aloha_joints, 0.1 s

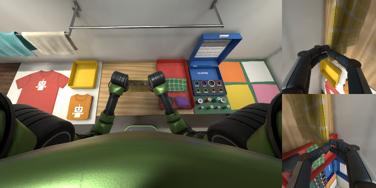R joints -25 -7 118 -2 -106 24, 488 -79 286, 72 1 -69, 69 0 72, 0, tips 0 -5 142, 12 8 145, -12 8 145. L joints -20 -9 120 -2 -106 20, 487 112 285, 72 0 -70, -70 -1 -72, 0, tips 0 7 142, 12 -8 144, -12 -9 145. Torso joints 816. Base. Head 0 69. Camera 89 0 1015, 36 0 -93, 0 -100 0
[-0.354, -0.151, 2.097, -0.034, -1.847, 0.352, 0.00, 0.000, 0.007, 0.142, 0.012, -0.008, 0.144, -0.012, -0.009, 0.145, -0.443, -0.120, 2.067, -0.044, -1.844, 0.421, 0.00, 0.000, -0.005, 0.142, 0.012, 0.008, 0.145, -0.012, 0.008, 0.145, 0.816, 0.000, 0.000, 0.000, 0.001, 1.199]

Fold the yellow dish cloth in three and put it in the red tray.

[-0.372, -0.179, 2.194, -0.077, -1.811, 0.354, 0.00, 0.000, -0.003, 0.137, 0.012, 0.001, 0.140, -0.012, 0.002, 0.140, -0.464, -0.143, 2.160, -0.096, -1.813, 0.423, 0.00, 0.000, 0.006, 0.137, 0.012, -0.003, 0.141, -0.012, -0.003, 0.140, 0.816, 0.000, 0.000, 0.000, 0.002, 1.197]
